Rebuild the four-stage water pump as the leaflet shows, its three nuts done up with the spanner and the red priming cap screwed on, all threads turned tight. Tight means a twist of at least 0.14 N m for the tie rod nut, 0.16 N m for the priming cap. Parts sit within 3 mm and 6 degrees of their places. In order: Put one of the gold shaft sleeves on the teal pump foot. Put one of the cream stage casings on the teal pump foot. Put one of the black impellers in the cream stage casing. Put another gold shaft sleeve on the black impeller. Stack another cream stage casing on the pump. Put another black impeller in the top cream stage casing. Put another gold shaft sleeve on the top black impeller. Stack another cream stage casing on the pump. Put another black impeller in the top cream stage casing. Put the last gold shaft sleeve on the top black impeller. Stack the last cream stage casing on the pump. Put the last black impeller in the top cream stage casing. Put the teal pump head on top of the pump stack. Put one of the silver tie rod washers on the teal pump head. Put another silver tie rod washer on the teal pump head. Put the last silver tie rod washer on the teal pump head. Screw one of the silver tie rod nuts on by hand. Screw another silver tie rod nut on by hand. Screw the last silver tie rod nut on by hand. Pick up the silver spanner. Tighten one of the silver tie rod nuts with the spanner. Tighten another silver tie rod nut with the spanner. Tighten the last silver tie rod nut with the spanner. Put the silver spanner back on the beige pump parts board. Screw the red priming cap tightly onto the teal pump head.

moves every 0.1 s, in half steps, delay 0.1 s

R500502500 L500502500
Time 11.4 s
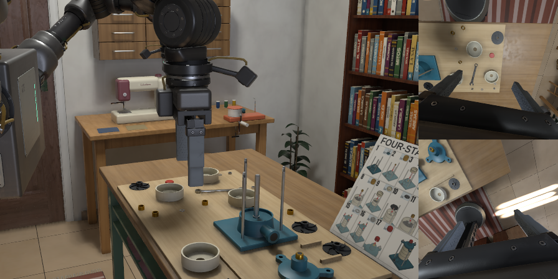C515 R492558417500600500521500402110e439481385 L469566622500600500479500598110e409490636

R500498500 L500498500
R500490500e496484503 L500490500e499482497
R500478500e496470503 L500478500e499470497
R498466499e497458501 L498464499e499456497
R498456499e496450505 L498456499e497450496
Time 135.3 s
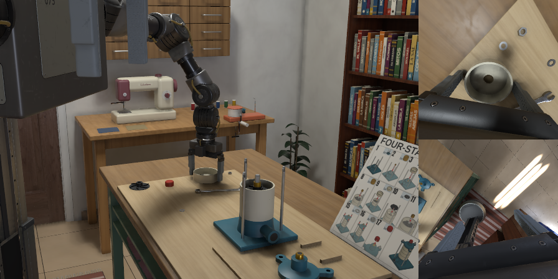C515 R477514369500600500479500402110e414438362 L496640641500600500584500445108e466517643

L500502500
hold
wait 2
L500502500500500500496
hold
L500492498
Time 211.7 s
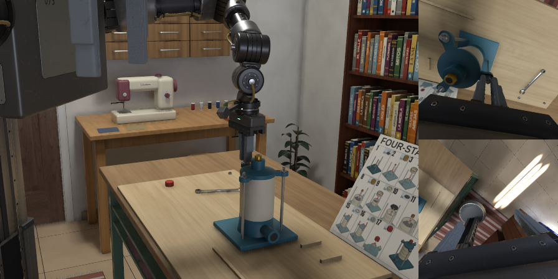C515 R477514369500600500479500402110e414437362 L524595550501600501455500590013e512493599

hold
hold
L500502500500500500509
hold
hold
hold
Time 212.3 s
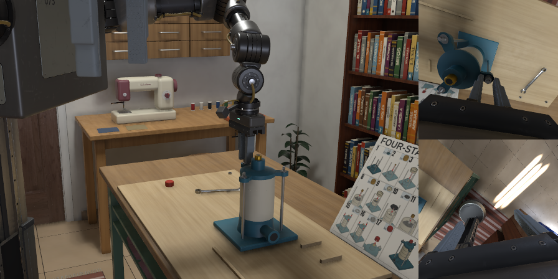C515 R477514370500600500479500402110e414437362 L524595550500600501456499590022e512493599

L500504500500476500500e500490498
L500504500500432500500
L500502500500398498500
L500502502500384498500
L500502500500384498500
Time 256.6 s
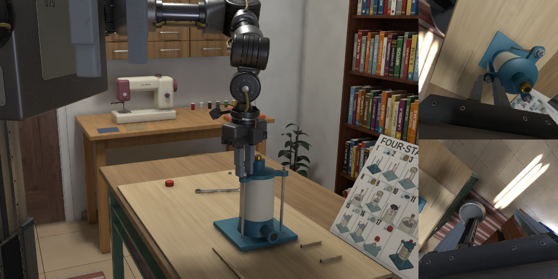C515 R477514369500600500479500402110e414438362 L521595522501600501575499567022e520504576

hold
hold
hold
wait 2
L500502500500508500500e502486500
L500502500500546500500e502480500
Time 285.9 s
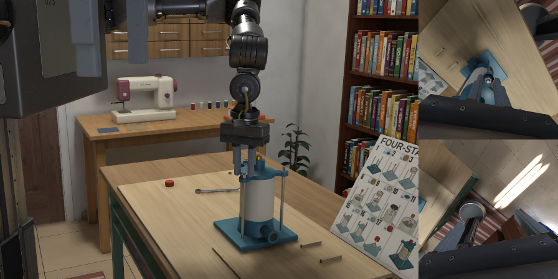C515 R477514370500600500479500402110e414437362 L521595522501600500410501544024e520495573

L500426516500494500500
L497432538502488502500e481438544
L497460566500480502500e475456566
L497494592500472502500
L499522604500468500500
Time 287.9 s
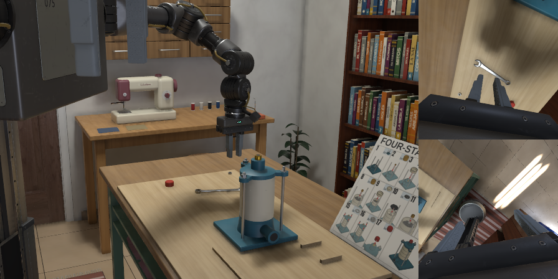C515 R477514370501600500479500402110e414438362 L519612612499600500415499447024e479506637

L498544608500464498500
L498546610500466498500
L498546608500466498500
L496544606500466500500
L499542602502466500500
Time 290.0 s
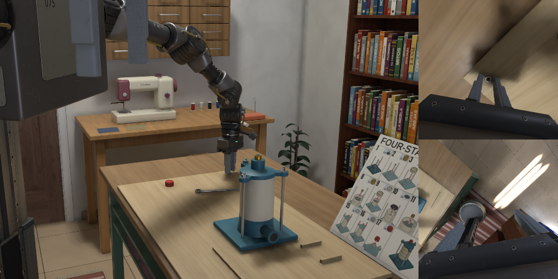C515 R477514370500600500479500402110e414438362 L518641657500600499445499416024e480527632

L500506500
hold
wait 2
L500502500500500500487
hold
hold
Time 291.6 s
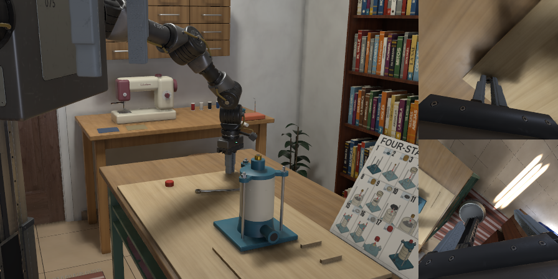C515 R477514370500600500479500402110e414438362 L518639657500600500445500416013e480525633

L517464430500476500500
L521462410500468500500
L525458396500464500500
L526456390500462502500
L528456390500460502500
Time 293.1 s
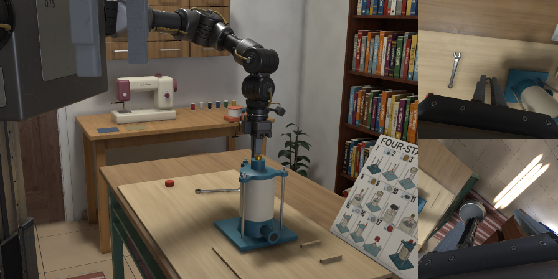C515 R477514370500600500479500402110e414438363 L535606584501600500532500405013e496512622

L526456390500462500500e559458425
L526456390500462500500e559448417
L526456390500460500500e555444413
L526458392500462502500e549436407
L525458396500464502500e541442405
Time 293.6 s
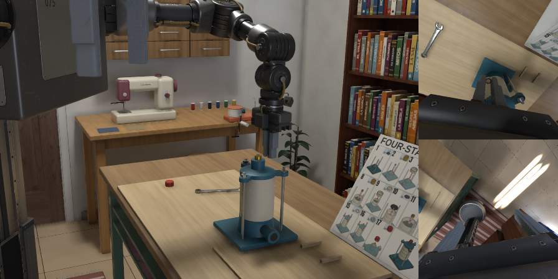C515 R477514369500600500479500402110e414438362 L542593553500600500565500424013e513500597

L521464408500468500500e529458420
L517472424498472500500e519470438
L511490450500482500500e513480452
L508504472500490500500e508488468
L502518490e504494484
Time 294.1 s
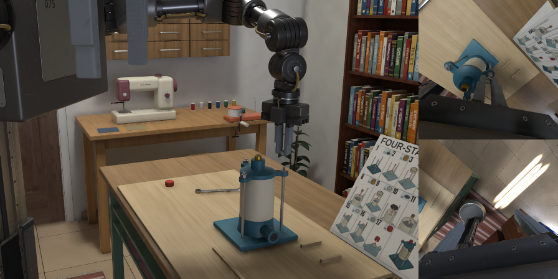C515 R477514369500600500479500402110e414438363 L547586535500600500580500440013e518494583

hold
hold
hold
hold
hold
L500516500
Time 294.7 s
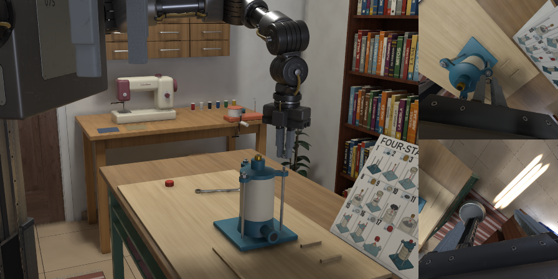C515 R477514369500600500479500402110e414438362 L547588533500600500581500441013e519494581

L500528500500500498500
L500534500
L500526500
L500518502
L500512500
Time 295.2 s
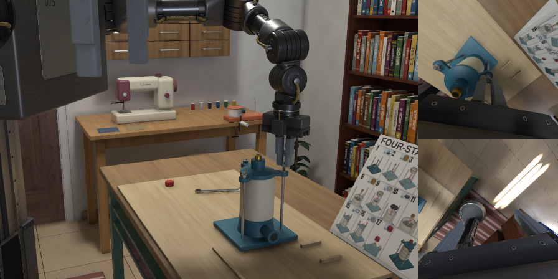C515 R477514370500600500479500402110e414438362 L547593533501600500581500441013e519498580

L500510500
L500510500
L500508500
hold
L500504500
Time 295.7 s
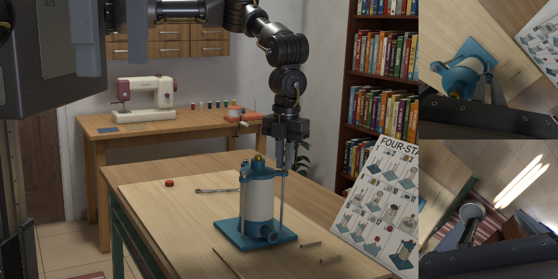C515 R477514369500600500479500402110e414438362 L547595533501600500581500441013e519499580

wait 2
L500504500502542500500
L500504500502584500500
L500504500502608500500e500468492
L500504500500612500500
L500504500500610502500
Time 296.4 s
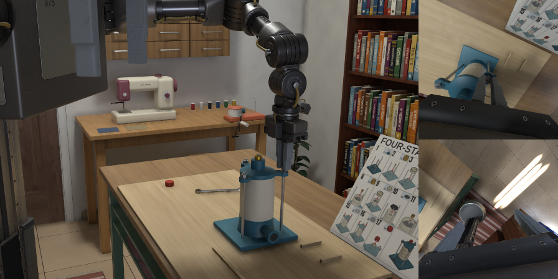C515 R477514370500600500479500402110e414438363 L547595533501600501537500407013e519495578

L500502500502610502500
L500502500502612500500e500484494
L500502500500612500500
L500502500500612500500e500494500
L500502500500612500500
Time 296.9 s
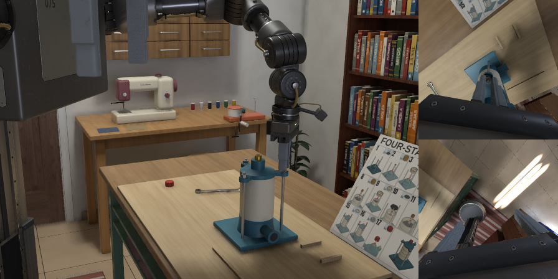C515 R477514369500600500479500402110e414438362 L547595534501600500445501416013e520493576

L500502500500610500500e498496504
L500502500500610500500e498494504
L500502500502612502500e500496498
L500502500502612502500e500494500
L500502500500612500500
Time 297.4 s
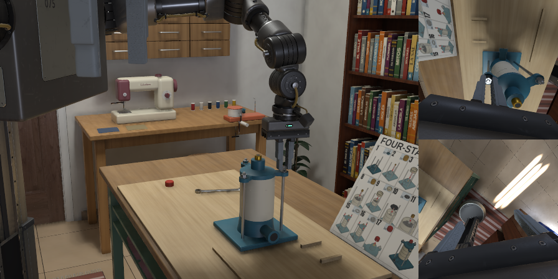C515 R477514369500600500479500402110e414438362 L547595534501600501401501487013e520493576

L500502500500612500500e498496508
L500502500500610500500
L498502500500604502500
L498502500500570500500
L498502500502530500500
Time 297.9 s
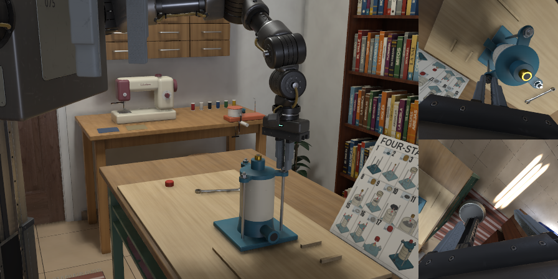C515 R477514370500600500479500402110e414438362 L547595534501600500437500578013e520491576

hold
hold
L498502500500500500509
hold
hold
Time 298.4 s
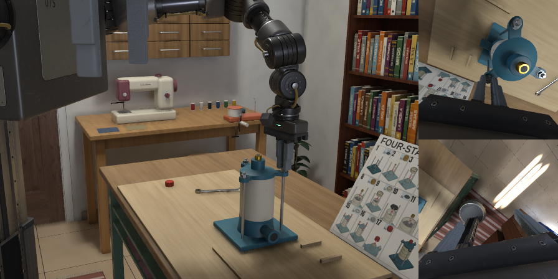C515 R477514370500600500479500402110e414438362 L547595534501600501442500582014e520491575

hold
L502502500500492500500
L502502500498454500500
L500502500498414500500
L500502502498388500500
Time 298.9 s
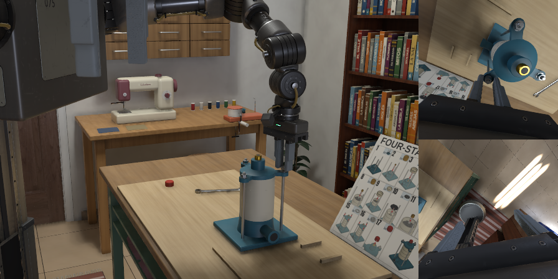C515 R477514369500600500479500402110e414438362 L547595533501600501434500575022e520492576

L500502500500384500500
L500502500500384500500
L500502500500386500500
L500502500500384498500
L500502500500384498500e498508506
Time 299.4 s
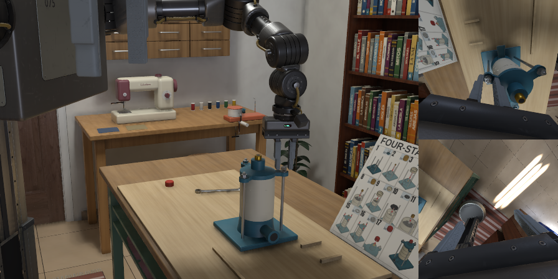C515 R477514370500600500479500402110e414438362 L547595534500600500401500486022e519498579

L500502500500384500500
L500502500498384500500
L500502500500384498500
L500504502500386498500e500498504
L500502500500386500500
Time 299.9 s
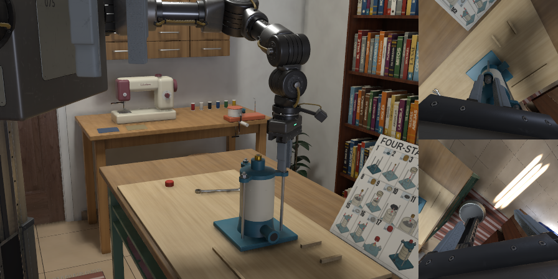C515 R477514369500600500479500402110e414438362 L547595534501600501459501409022e519503581

Re500494506 L500502500498384500500e500490500
L500502498498384500500e500492502
L500502500500384500500
L500502500500384500500e502494500
L500502500500384500500
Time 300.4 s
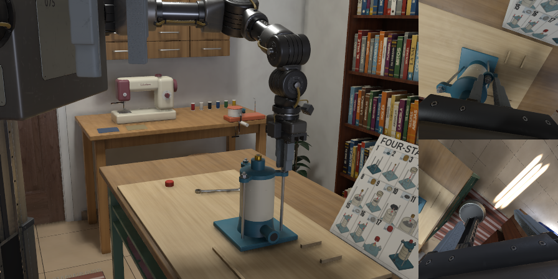C515 R477514369500600500479500402110e414438362 L547595533500600500555500416022e519503581

L500502500500386498500e502488500
L500502500500384498500e500490500
L498502500500384500500e500494500
L500502500498382500500e500492502
L500502500498384500500
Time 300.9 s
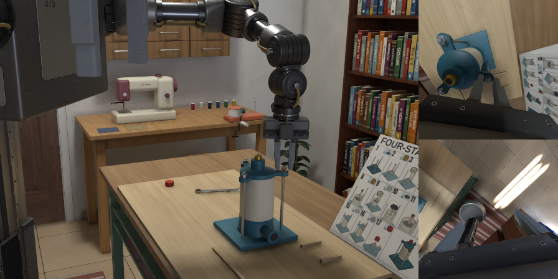C515 R477514369500600500479500402110e414438363 L547595533501600501600499501022e519503581

L500504502500384500500e500492500
L500502500500384500500e498494500
L500500500500392500500
L500500500498428500500
hold
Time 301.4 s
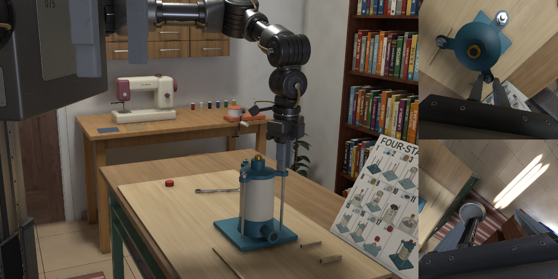C515 R477514370500600500479500402110e414438363 L547595533500600501554499584022e519503581

L500504500500494500500
hold
hold
L500502500500502500489
hold
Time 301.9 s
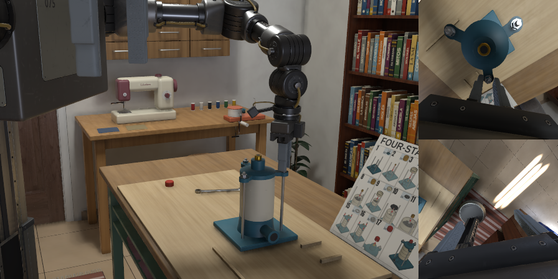C515 R477514370500600500479500402110e414438363 L547595534500600500541499591022e519504581

hold
hold
hold
hold
L500502500500522500500
L500502500500566500500e502480498
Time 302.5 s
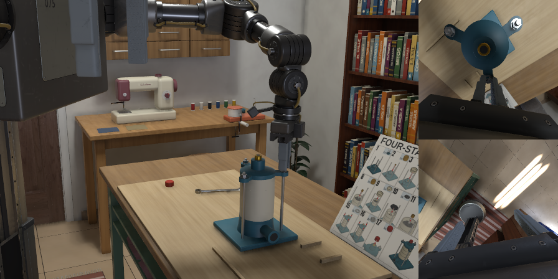C515 R477514369500600500479500402110e414438363 L547595533500600500542500591013e519504581

L500502500500600500500
L500502500502614500500
L500502500502616500500e502470490
L500502502500614500500
L500502502500614500500
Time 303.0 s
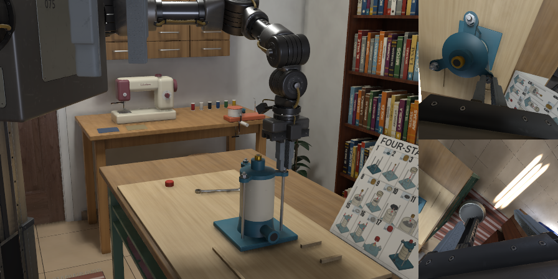C515 R477514370500600500479500402110e414438363 L547595533500600501597499525013e519499579

L500502502500616500500e500468492
L500502502502618500500
L500502502502614500500
L500502502502614500500
L500502500500616500500e500486494
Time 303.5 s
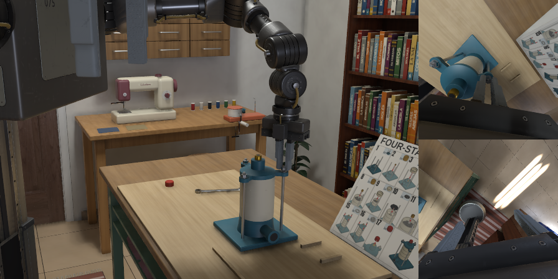C515 R477514369500600500479500402110e414438363 L547595533501600500580500440013e520495577

L500502500500616500500
L500502500500614500500e498492504
L500502500502614500500
L500502500502614500500e498494504
L500502500502616500500
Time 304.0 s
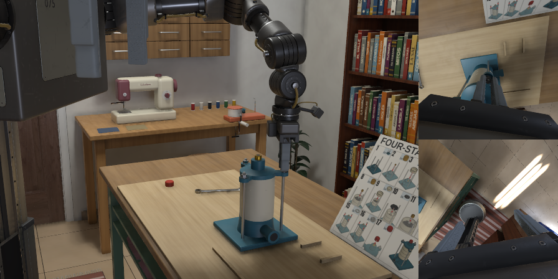C515 R477514370500600500479500402110e414438363 L547596533501600500493500400013e520493576

L500502500500616500500e500500504
L500502500500616500500
L500502500500616502500e498496508
L500502500502618502500
L500502500502616500500e498498508
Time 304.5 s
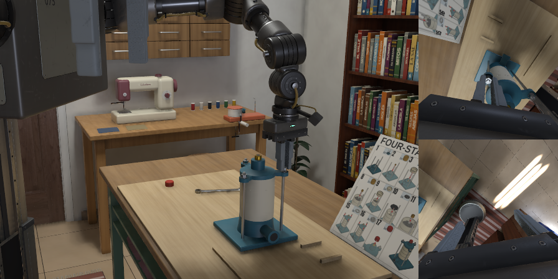C515 R477514370500600500479500402110e414438363 L547596534501600500408501461013e520493576

L500502500500616500500
L500502500500616502500e500496502
L500502500500616502500e500494498
L500502500500616500500
L500502500500592500500
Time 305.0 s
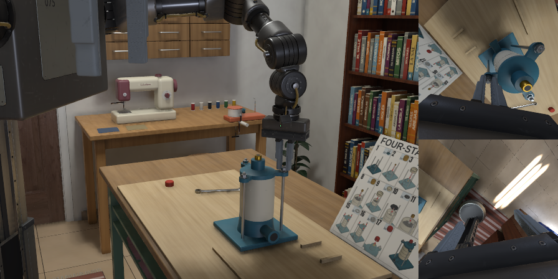C515 R477514370500600500479500402110e414438363 L547596534500600501412500548013e520493576

L500502500500550500500
hold
hold
hold
L500502500500500500509
hold
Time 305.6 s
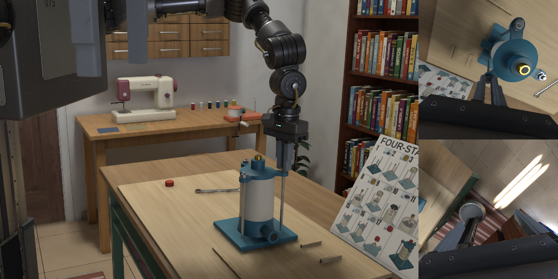C515 R477514370500600500479500402110e414438363 L547596534501600500439500580013e520491576

hold
hold
L500502500500476500500
L498502500500432500500
L498502500500398500500
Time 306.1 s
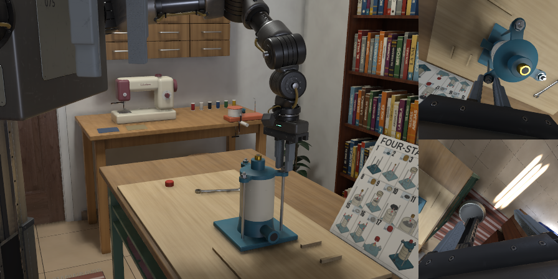C515 R477514369500600500479500402110e414438363 L547596533501600500431500573022e520492576

L500502502500386500500
L502502502500384500500
L500502502500382500500
L500502500500384498500
L498502498500384498500
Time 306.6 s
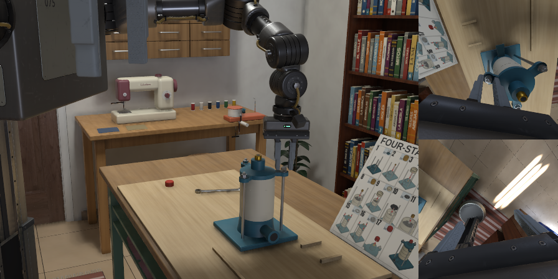C515 R477514370500600500479500402110e414438363 L547595534500600501400500493022e519497579

L500502500500384498500
Re498496504 L500504500498384500500e498510508
L500502500498384500500
Re500496504 L500502500500384500500e500498502
Re500496504 L500502500500384500500e500496500
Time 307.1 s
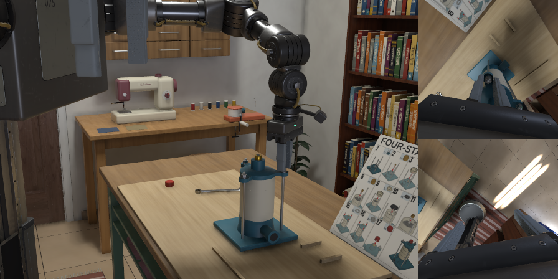C515 R477514369500600500479500402110e414438363 L547596533500600500453500412022e519502581

L500502498500384498500e502494500
L500502500500382498500e498494502
L500502500500384500500
Re498494504 L500502500498384500500e500492500
L500504500498384500500
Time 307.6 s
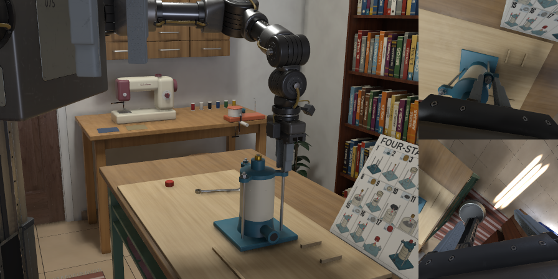C515 R477514369500600500479500402110e414438362 L547595534501600501549500413022e519503581

Re496494504 L500502500500384500500e500490500
L500502500500382500500e502490498
L500502500500384500500
L498502500500382500500e500490500
L500502500500384500500
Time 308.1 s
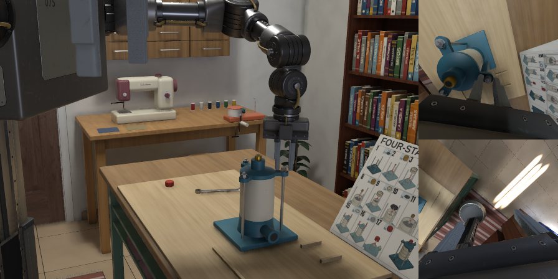C515 R477514369500600500479500402110e414438363 L547596533500600501600500495022e519503581

L500500500500386498500e500488500
Re496496504 L500502500498384498500e500492502
L500502500498384500500
L500502500498406500500e500496504
L500502500500452500500
